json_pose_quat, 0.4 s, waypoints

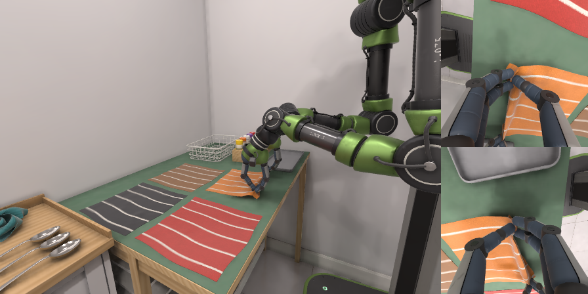R 406 -92 821, 0 0 -100, -99 14 0, 0, tips 0 -7 142, 12 5 144, -12 5 145. L 406 107 819, 0 0 -100, 99 12 0, 0, tips 0 4 145, 12 -9 146, -12 -8 147. Base. Camera 209 728 1127, 45 -86 -25, -89 -45 -4
{"right": {"position": [0.406, -0.092, 0.821], "rotation": [0.002, -0.655, 0.756, -0.001], "gripper": 0.000, "thumb": [0.000, -0.007, 0.142], "index": [0.012, 0.005, 0.144], "middle": [-0.012, 0.005, 0.145]}, "left": {"position": [0.406, 0.107, 0.819], "rotation": [0.000, 0.664, 0.748, 0.001], "gripper": 0.000, "thumb": [0.000, 0.004, 0.145], "index": [0.012, -0.009, 0.146], "middle": [-0.012, -0.008, 0.147]}, "base": [0.000, 0.000, 0.000]}

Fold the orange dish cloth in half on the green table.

{"right": {"position": [0.393, -0.092, 0.815], "rotation": [0.001, -0.655, 0.756, -0.001], "thumb": [0.000, 0.001, 0.138], "index": [0.012, -0.001, 0.142], "middle": [-0.012, -0.003, 0.141]}, "left": {"position": [0.392, 0.107, 0.813], "rotation": [0.000, 0.664, 0.748, 0.000], "thumb": [0.000, -0.017, 0.132], "index": [0.012, 0.007, 0.138], "middle": [-0.012, 0.011, 0.138]}}
